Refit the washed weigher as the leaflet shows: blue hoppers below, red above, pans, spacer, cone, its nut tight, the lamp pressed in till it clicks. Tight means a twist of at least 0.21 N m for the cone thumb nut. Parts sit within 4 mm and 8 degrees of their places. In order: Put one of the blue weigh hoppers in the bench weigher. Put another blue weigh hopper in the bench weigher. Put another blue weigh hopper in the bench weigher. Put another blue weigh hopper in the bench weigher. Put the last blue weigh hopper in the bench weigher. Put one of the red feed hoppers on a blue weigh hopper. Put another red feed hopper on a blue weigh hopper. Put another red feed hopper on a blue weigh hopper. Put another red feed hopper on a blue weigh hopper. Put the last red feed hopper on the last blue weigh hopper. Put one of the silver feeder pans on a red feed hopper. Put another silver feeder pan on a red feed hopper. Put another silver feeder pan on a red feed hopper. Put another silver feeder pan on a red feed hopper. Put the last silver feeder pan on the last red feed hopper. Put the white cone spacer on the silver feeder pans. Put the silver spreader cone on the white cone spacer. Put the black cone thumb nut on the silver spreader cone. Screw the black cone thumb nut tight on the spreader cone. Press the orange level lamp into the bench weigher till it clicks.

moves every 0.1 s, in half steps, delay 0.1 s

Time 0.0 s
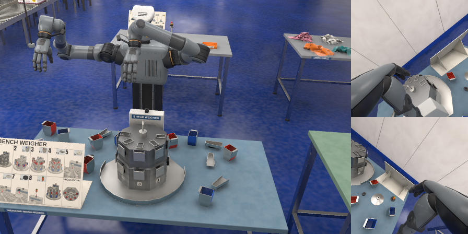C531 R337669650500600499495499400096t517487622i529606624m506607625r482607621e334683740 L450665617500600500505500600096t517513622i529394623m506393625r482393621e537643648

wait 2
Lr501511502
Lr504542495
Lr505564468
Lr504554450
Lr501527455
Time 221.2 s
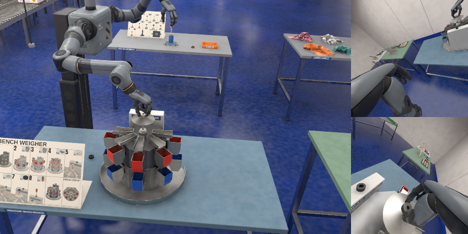C531 R471695578500600500600500495010t517528623i525564625m506545564r486543556e370652622 L494643797500600500424500566069t517496624i527411625m506411625r487460567e429651864

R499500502
hold
R499498502
hold
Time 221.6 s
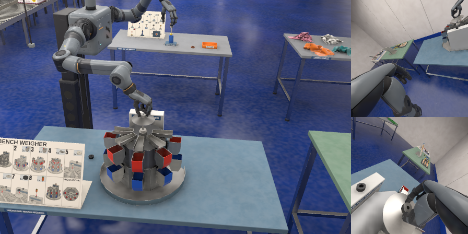C531 R471696578500600500600500495010t517528623i525564625m506545564r486543556e370652622 L494643797500600500424500566069t517496624i527411625m506411625r487460567e429651864

hold
R499500502
R497504503
R495506502499500497500
R496508500e491498501
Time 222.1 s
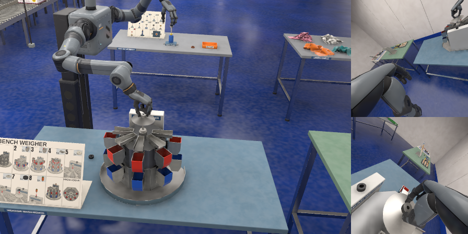C531 R471696578500600500600500495010t517528623i525564625m506545564r486543556e370652622 L495643797500600500424500566069t517496624i527411625m506411625r487460567e429651864

R497510501e496500500
R499510502e500502500
R499510502e500504500
R500510500e500502500
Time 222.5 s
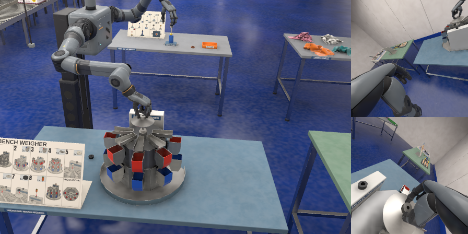C531 R471699578501600500600499495010t517528623i525564625m506545564r486543556e369653622 L494643797500600500425500566069t517496624i527411625m506411625r487460567e429651864

R500510500
R500504500
hold
hold
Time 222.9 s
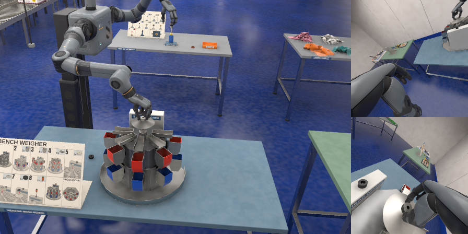C531 R471701578501600500600499495010t517528623i525564625m506545564r486543556e369653622 L495643797500600500424500566069t517496624i527411625m506411625r487460567e429651864

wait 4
R497496501
hold
hold
hold
R500512500
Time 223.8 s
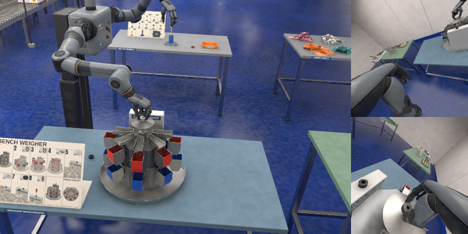C531 R471700578501600500600499495010t517528623i525564625m506545564r486543556e369653622 L494643797500600500424500566069t517496624i527411625m506411625r487460567e429651864

R502526501
R502532501
R500532500
R500526500
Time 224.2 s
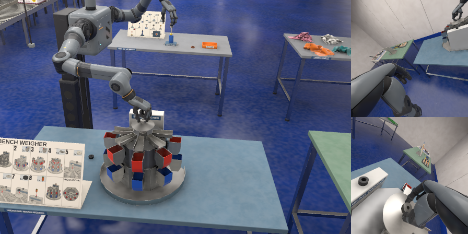C531 R471705578501600500600499495010t516528623i525564625m506545564r486543556e369655623 L494643797500600500424500566069t517496624i527411625m506411625r487460567e429651864

R500518500
R499510502
R499504502
hold
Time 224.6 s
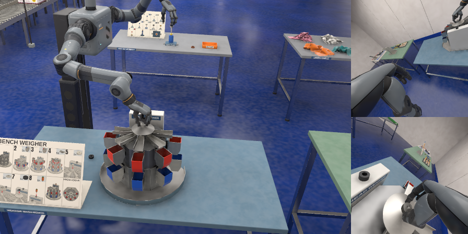C531 R471710578501600500600499495010t516528623i525564625m506545564r486543556e370657623 L495643797500600500424500566069t517496624i527411625m506411625r487460567e429651864

hold
hold
Rt502507499i499492498
Rt501500500i500499500
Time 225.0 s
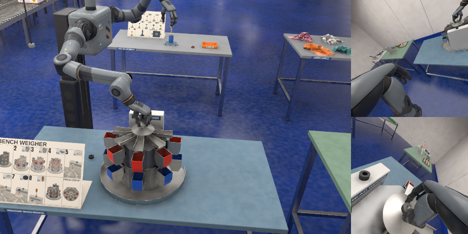C531 R471710578501600500600499495010t516528623i525564625m506545564r486543556e370657623 L495643797500600500424500566069t517496624i527411625m506411625r487460567e429651864

R500492500t500499500i500501500
R500488500t500499500i500502500
R500478500t500498500i500502500
R495468502t500498500i500503500
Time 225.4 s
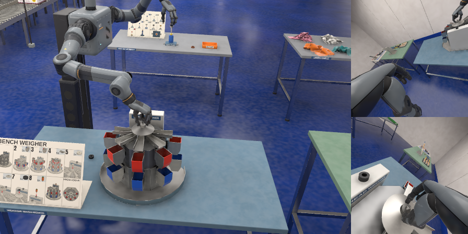C531 R471708578501600500600499495013t517526624i525566625m506545564r486543556e370657623 L494643797500600500424500566069t517496624i527411625m506411625r487460567e429651864

R476452510t500492500i501508500m500499504r500499504
R455444518t500492500i501508500m500499507r500499505
R436446527m500499509r500499505
R424460531i500503500m500500506r500499506
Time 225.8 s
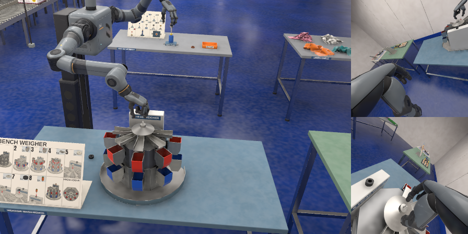C531 R465698581501600499600499495023t517519624i526573625m506543568r487542560e363651622 L495643797500600500424500566069t517496624i527411625m506411625r487460567e429651864

R416492534502500501500m500500504r500499505
R412522534m500501502r500499504
R411546531m500500502
R415558527r500500501
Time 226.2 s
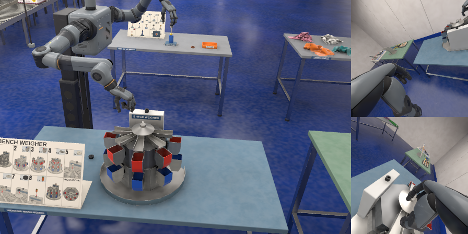C531 R447698588502600499600498495026t517517624i526575625m506544574r487540566e344650627 L494643797500600500424500566069t517496624i527411625m506411625r487460567e429651864

R419564526m500500501
R419568526
R422568525e444518546
R424572524e447514547
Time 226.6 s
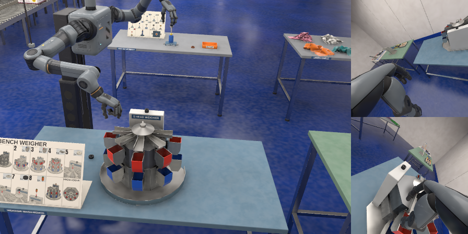C531 R430712594501600500600499495026t516517624i526575625m506544575r487540566e329657637 L494643797500600500425500566069t517496624i527411625m506411625r487460567e429651864

R430576522e458514543
R434582522
R441586521
R448590521
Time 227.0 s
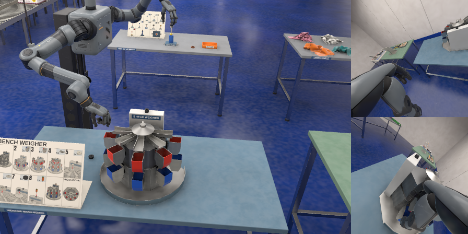C531 R415729599501600500600499495026t516517624i526575625m506544575r487540566e319661646 L494643797500600500425500566069t517496624i527411625m506411625r487460567e429651864

R454592522
R458594521
R460596522
R463594521
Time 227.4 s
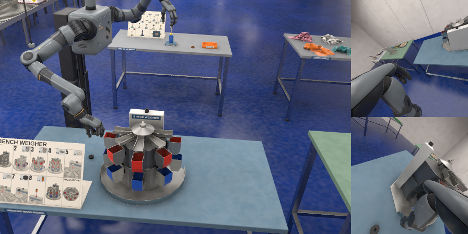C531 R406746602501600500600499495026t517517624i526575625m506544575r487540566e316667653 L494643797500600500424500566069t517496624i527411625m506411625r487460567e429651864

R465594520
R468590519
R475578518
R482560512
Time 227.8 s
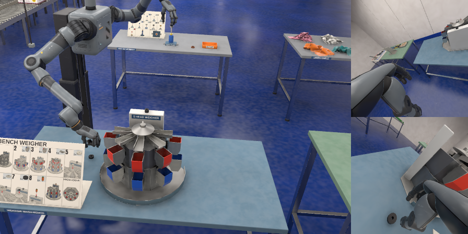C531 R398767607501600500600499495026t517517624i526575625m506544575r487540566e318674658 L494643797500600500424500566069t517496624i527411625m506411625r487460567e429651864

R489534506
hold
hold
hold
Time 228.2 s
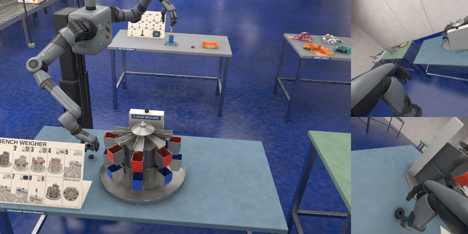C531 R396775608501600500600499495026t517517624i526575625m506544575r487540566e319677660 L494643797500600500424500566069t517496624i527411625m506411625r487460567e429651864

R500522500501500503500
R498542499
R498540499
R500528500
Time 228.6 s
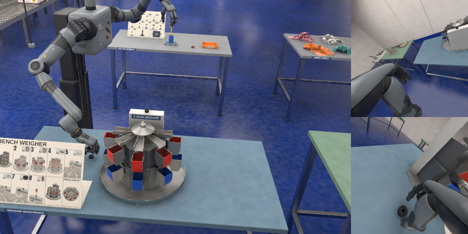C531 R396781608500600500600500495026t517517624i526575625m506544575r487540566e322680659 L494643797500600500424500566069t517496624i527411625m506411625r487460567e429651864

R500520500
R500514500
hold
R500502500
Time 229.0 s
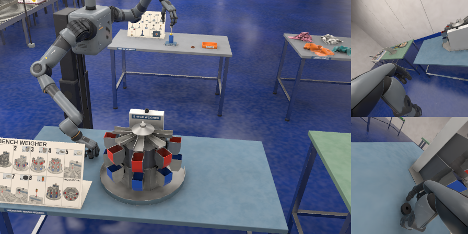C531 R395785608500600500600500494026t517517624i526575625m506544575r487540566e324682659 L494643797500600500424500566069t517496624i527411625m506411625r487460567e429651864

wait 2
Rt500504500i499497500
Rt500509500i499491500
Rt500513500i499487500
Rt500512500i499487500
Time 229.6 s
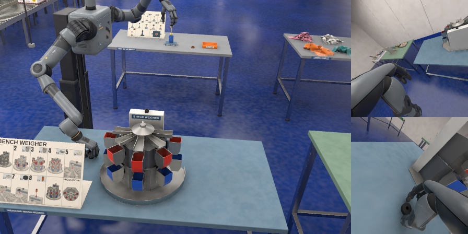C531 R395785608500600500600500494018t517522624i526570625m506544575r487540566e325683659 L494643797500600500424500566069t517496624i527411625m506411625r487460567e429651864

Rt500510500i499493500
Rt501504498i499494497m500500499
Rt503510496i499488495m500500497r500500497
Rt504515495i499483493
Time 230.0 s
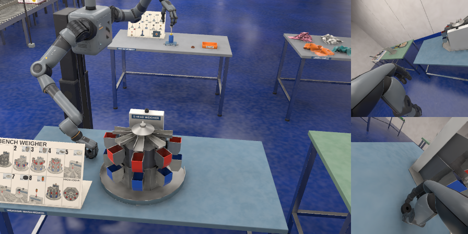C531 R395785608500600500600500494012t515526624i525566625m506544575r487540566e324683659 L494643797500600500424500566069t517496624i527411625m506411625r487460567e429651864

R502496501i499485495m500500497r500500497
R507474505t503516496i499485495m500500497r500500497
R512446507m500500497r500500497
R521424513m500500497
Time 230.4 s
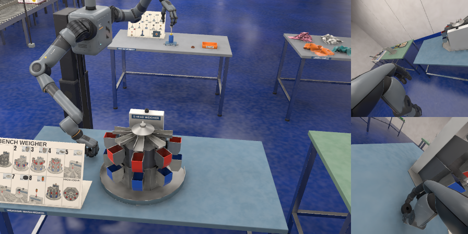C531 R396781609500600500600500495011t515526623i525564625m506544571r487541562e323681659 L495643797500600500424500566069t517496624i527411625m506411625r487460567e429651864

R530408517t504516496m500500497r500500497
R537400516
R542398509m500500497r500501497
R546400504
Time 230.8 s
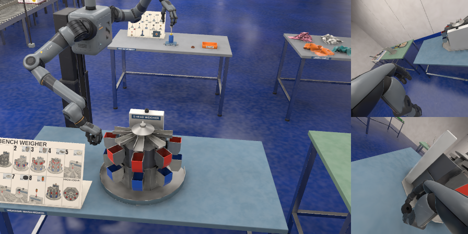C531 R403761612500600500600500495011t515526623i525564625m506544567r487541559e317673659 L494643797500600500424500566069t517496624i527411625m506411625r487460567e429651864

R549402497t505516496m500500497
R552404490m500501498r500501499
R555406482
R559412473
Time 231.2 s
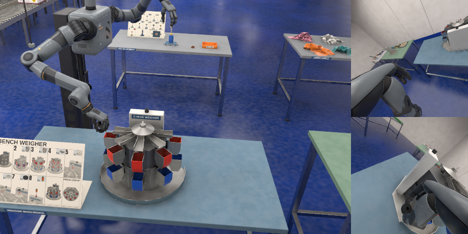C531 R412742611500600500600500495011t515526623i525564625m506544564r487542557e316668655 L494643797500600500424500566069t517496624i527411625m506411625r487460567e429651864

R562414466
R562420461
R567420459
R570424458
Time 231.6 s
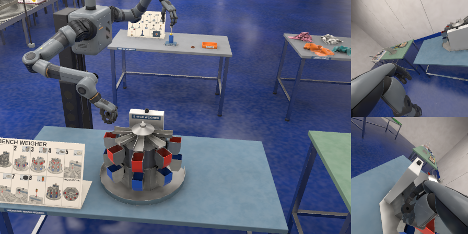C531 R427722604500600500600500495012t515526623i525564625m506545564r487542557e323665645 L494643797500600500424500566069t517496624i527411625m506411625r487460567e429651864

R573426455
R576430454e569470445
R579434453
R581444452
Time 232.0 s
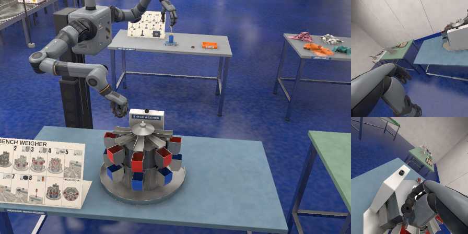C531 R443706594500600501600500495012t515526623i525564625m506545564r487542557e336660633 L494643797500600500424500566069t517496624i527411625m506411625r487460567e429651864

R584452451
R587464448
R586480452
R574500460
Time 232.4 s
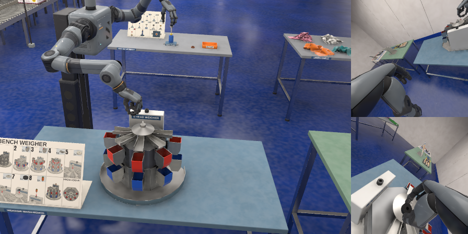C531 R459697585499600501600501495012t515526623i525564625m506545564r487542557e356654624 L494643797500600500424500566069t517496624i527411625m506411625r487460567e429651864

R558514470498500499500
R532514485
R510508498
hold
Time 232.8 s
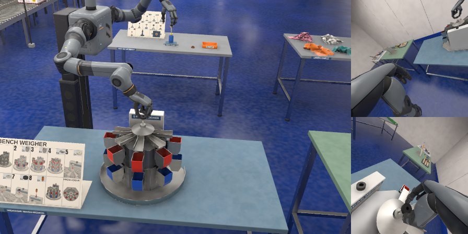C531 R472698578499600501600501495012t515526623i525564625m506545564r487542557e371655622 L495643797500600500424500566069t517496624i527411625m506411625r487460567e429651864

hold
hold
hold
R503502499
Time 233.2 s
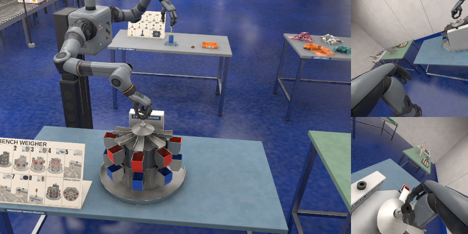C531 R471698578500600501600500495012t515526623i525564625m506545564r487542557e371655623 L494643797500600500424500566069t517496624i527411625m506411625r487460567e429651864

R501504498
hold
hold
hold
hold
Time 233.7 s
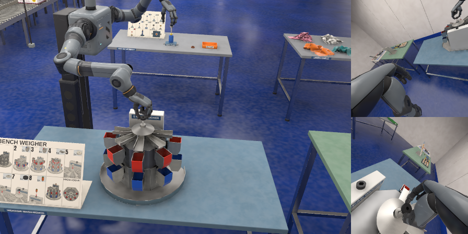C531 R471699578500600501600500495012t515526623i525564625m506545564r487542557e371655623 L494643797500600500424500566069t517496624i527411625m506411625r487460567e429651864

R499502502t506516496m500500499r500501499
R498504506
R497508507498500499500
R496510505
R497510501
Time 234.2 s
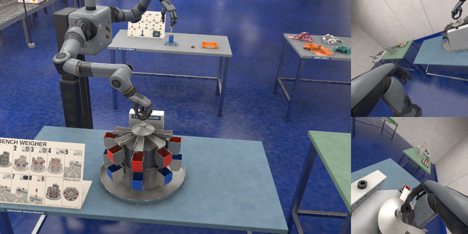C531 R471700578500600500600500495012t517526623i525564625m506545563r486543556e370656623 L495643797500600500424500566069t517496624i527411625m506411625r487460567e429651864

R500510500
R502512501
R500512500t503517495
R500512500
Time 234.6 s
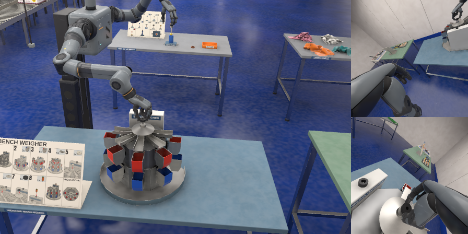C531 R471702578500600500600500495012t518526623i525564625m506545563r486543556e370657623 L494643797500600500424500566069t517496624i527411625m506411625r487460567e429651864

R499512502
R499510502
R500506500
hold
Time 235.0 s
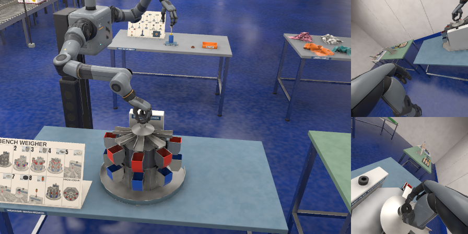C531 R471705578500600500600500494012t516527623i525565625m506545563r486543556e370658623 L494643797500600500424500566069t517496624i527411625m506411625r487460567e429651864

hold
Rt502509498i499491497
Rt500501500i500499500
Rt500499500i500501500
Rt500499500i500502500
Rt501498500i500502500
Rt501498500i500502500
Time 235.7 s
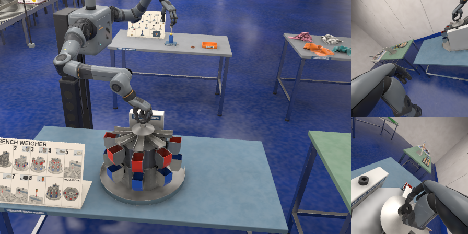C531 R471705578500600500600500495015t516524623i525567625m506545563r486543556e370658623 L494643797500600500424500566069t517496624i527411625m506411625r487460567e429651864

R500500500t501497500i500502500
Rt500498500i500502500m500500501r500499501
Rt500499500i500502500m500499505r500499505
Rm500500507
R507500509i500501500m500501507r500499505
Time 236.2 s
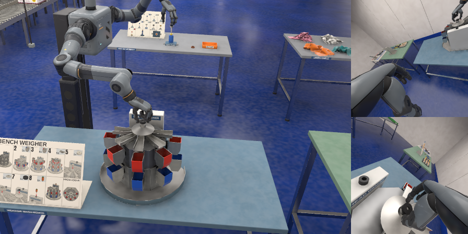C531 R471705579500600500600500495019t516522623i526570625m506544566r487542559e370658623 L494643797500600500424500566069t517496624i527411625m506411625r487460567e429651864

R522502529498500499500m500500506r500499505
R510502533m500499505r500499505
R465500516t501503500r500499504
R442500482
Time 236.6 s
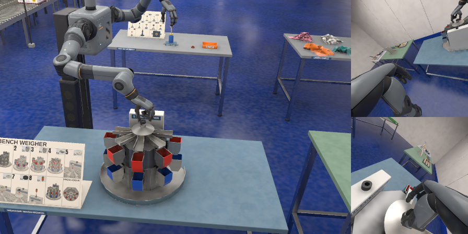C531 R472705583500600499600499495020t516521623i526570625m506544573r487541565e369658624 L495643797500600500424500566069t517496624i527411625m506411625r487460567e429651864

R466500442
R513500434
R555502454
R561504505i499491499 L504500491
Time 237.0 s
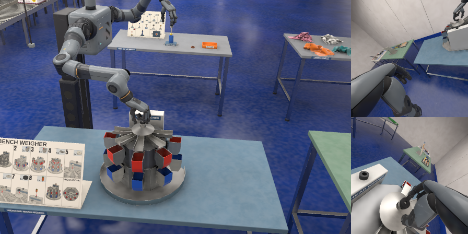C531 R468705576501600499600499495022t517522623i526577626m506543574r487540566e370658623 L494643799500600500424500565069t517496624i527411625m506411625r487460567e429651865

R531500555i500498500
R486496568t501501500e442490499
R445496548t507505500i500501500 L493500510
R442496499t507507500i500501500 L497500512
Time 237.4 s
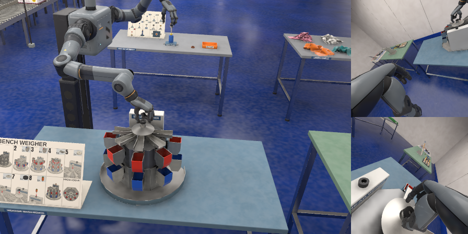C531 R471706582500600499600500495021t515519624i526570625m506544574r487540566e370658623 L495643796500600500425500566069t517496624i527411625m506411625r487460567e430651864

R474500448t502502500m500500501 L500500504
R520504432
R555506447t499499500 L505502487
R556506500i500494499 L502500486
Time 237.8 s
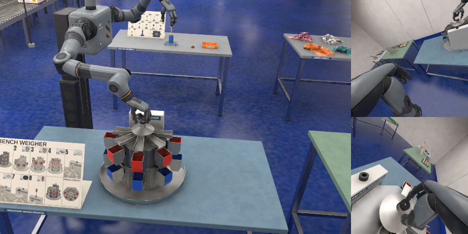C531 R470705575501600499600499495019t518522624i526573625m506543575r487540566e370657623 L494643799500600500424500565069t517496624i527411625m506411625r487460567e428651865

R525498552i500498500
R483494571i500499500
R446496551t506505500i500501500 L495500513
R444496500t506507500 L499500513
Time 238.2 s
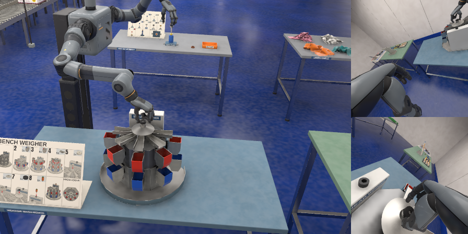C531 R471706582500600499600500495022t515519624i526570625m506544575r487540566e370658623 L494643796500600500425500566069t517496624i527411625m506411625r487460567e430651864

R473500445t501502500
R518504432r500500501
R555506447i499494500 L505500489
R558506501i499493499 L501500487
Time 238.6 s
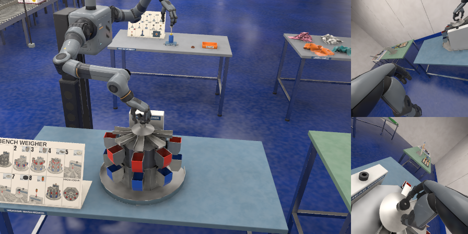C531 R470705575501600499600499495020t517522624i526573625m506544575r487540567e370657623 L494643798500600500424500565069t517496624i527411625m506411625r487460567e429651865

R527498555i500498500
R483494571
R446496551t507505500i500501500 L495498513
R442496499t506507500e444482498
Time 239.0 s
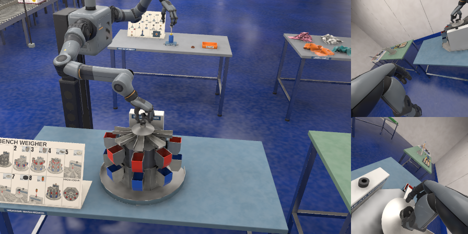C531 R471706582500600499600500495021t515519624i526570625m506544575r487540567e370658623 L494643796500600500425500566069t517496624i527411625m506411625r487460567e430651864

R473500445t501502500e501490498 L501502503
R518504432
R554506449t499499500 L505500489
R558506501i499493499 L503498488
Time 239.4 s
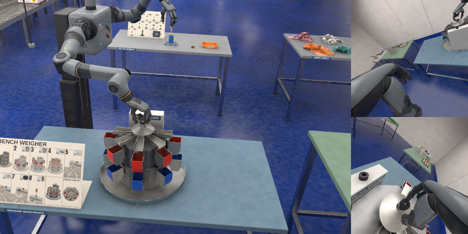C531 R470705575501600499600499495019t517523624i526573625m506544575r487540567e370656623 L494643799500600500424500565069t517496624i527411625m506411625r487460567e428652865

R527498553i500498500 L500498496
R483496571i500500501 L497500507
R446496551t507505500i500501500 L495500513
R442494499t506507500 L497500512
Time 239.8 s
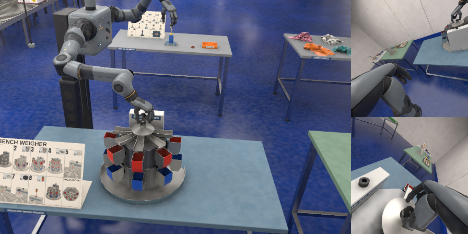C531 R471706582500600499600500495022t515519624i526570625m506544575r487540567e370657623 L495643796500600500425500566069t517496624i527411625m506411625r487460567e430651864

R475500446t501502500
R519504430
R554506449 L505500489
R558506503i499494500 L503500488
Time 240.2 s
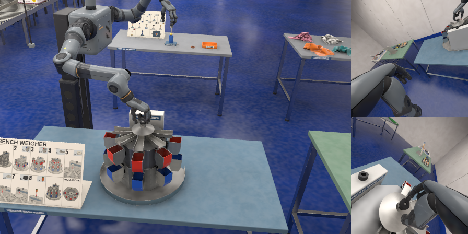C531 R469705576501600499600499495020t517523624i526575625m506544575r487540567e370657623 L494643799500600499424500565069t517496624i527411625m506411625r487460567e429651865

R527498555i500498500 L500498496
R483494571i500499500 L495498507
R446496551t507504500i500501500 L495500513
R444496500t506507499i500501500e446482499 L497502512
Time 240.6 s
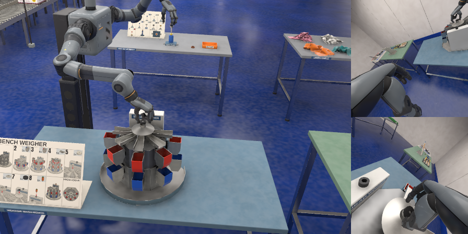C531 R471706582500600499600500495021t515519624i526570625m506544575r487540567e370657623 L494642796500600500425500566069t517496624i527411625m506411625r487460567e430651864

R474502448t502502500e503492497
R518504432t500501500
R554504449t499499500 L505500489
R558504501i499493499 L503498488
